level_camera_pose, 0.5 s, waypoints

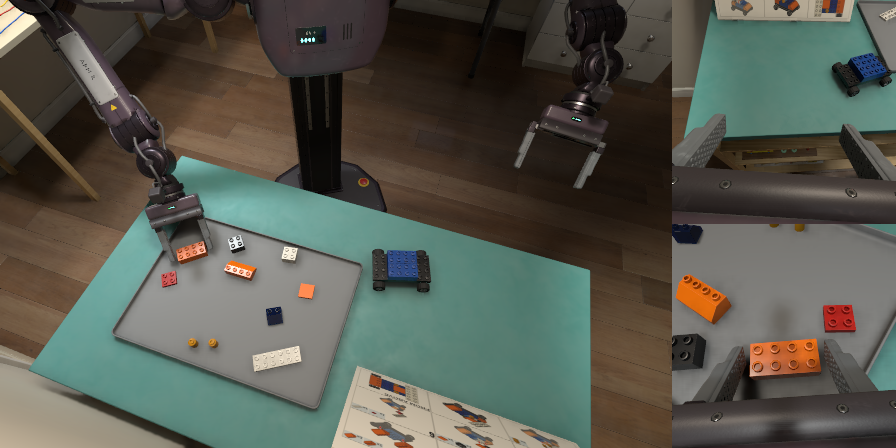R -336 782 398, 26 68 -69, -93 0 -36, 76. L 434 607 485, -33 64 -69, -90 0 44, 110. Base. Camera 807, 0 86 51, 100 0 0
R416696349526568431407500464076 L608652371467564431410500544110 B500500500

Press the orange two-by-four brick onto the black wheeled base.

R416695349526568431407500464052
